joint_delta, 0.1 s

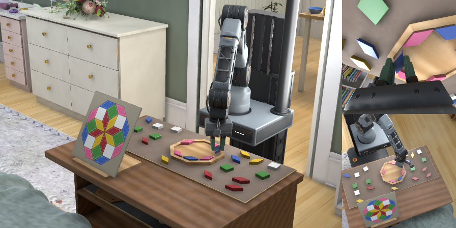R joints -27 24 120 2 35 -20, 409 195 55, 1 0 -100, 71 -71 0, 24. Torso joints 440. Camera 1816 1235 861, -69 -63 -36, -68 74 1

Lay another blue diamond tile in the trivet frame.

R500502502500496500494
